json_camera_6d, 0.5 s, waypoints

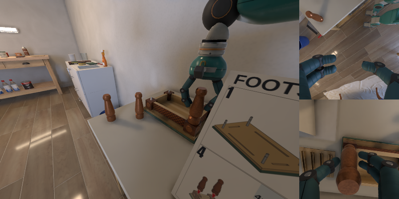R 159 15 329, 1 88 47, -80 -28 54, 39, tips 0 -28 145, 12 28 147, -12 28 147. L -302 -109 126, 0 88 47, 4 47 -88, 48, tips 0 33 130, 12 -32 131, -12 -32 130. Base. Head 0 28. Camera 1067, 0 -88 -47
{"right": {"position": [0.159, 0.015, 0.329], "rotation": [-0.606, 0.378, -0.700, -0.795, -0.275, 0.540], "gripper": 0.039, "thumb": [0.000, -0.028, 0.145], "index": [0.012, 0.028, 0.147], "middle": [-0.012, 0.028, 0.147]}, "left": {"position": [-0.302, -0.109, 0.126], "rotation": [0.999, -0.017, 0.037, 0.041, 0.473, -0.880], "gripper": 0.048, "thumb": [0.000, 0.033, 0.130], "index": [0.012, -0.032, 0.131], "middle": [-0.012, -0.032, 0.130]}, "base": [0.000, 0.000, 0.000], "head": [0.001, 0.489]}

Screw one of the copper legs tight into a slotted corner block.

{"right": {"position": [0.159, 0.015, 0.329], "rotation": [-0.356, 0.442, -0.824, -0.934, -0.156, 0.320], "gripper": 0.037, "thumb": [0.000, -0.027, 0.145], "index": [0.012, 0.026, 0.147], "middle": [-0.012, 0.026, 0.147]}, "left": {"position": [-0.302, -0.110, 0.126], "rotation": [0.999, -0.017, 0.037, 0.041, 0.473, -0.880], "gripper": 0.048, "thumb": [0.000, 0.033, 0.130], "index": [0.012, -0.033, 0.131], "middle": [-0.012, -0.033, 0.131]}, "base": [0.000, 0.000, 0.000], "head": [0.001, 0.488]}
